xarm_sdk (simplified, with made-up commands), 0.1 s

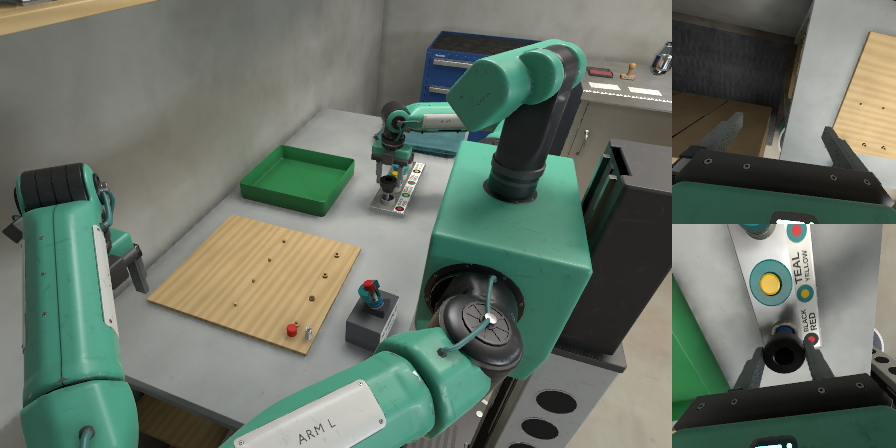R 347 -491 98, -1 0 -100, -100 3 1, 53. L 571 339 278, 1 0 -100, 0 -100 0, 110. Camera 118 619 767, 27 -75 -60, -94 -35 2
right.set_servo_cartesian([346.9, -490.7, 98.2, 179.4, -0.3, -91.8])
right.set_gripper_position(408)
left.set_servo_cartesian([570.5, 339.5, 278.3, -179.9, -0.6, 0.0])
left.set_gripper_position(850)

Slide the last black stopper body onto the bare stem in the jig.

right.set_servo_cartesian([346.4, -491.4, 78.3, 179.5, -0.4, -91.8])
right.set_gripper_position(342)
left.set_servo_cartesian([570.7, 339.5, 278.2, -180.0, -0.6, 0.0])
